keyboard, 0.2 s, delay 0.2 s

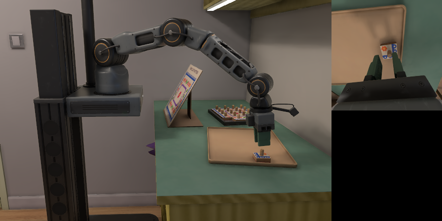R 324 331 911, 11 99 0, -1 0 -100, 28. Base. Camera 406, 0 24 97, 100 0 0

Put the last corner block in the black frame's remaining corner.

> f1 s1
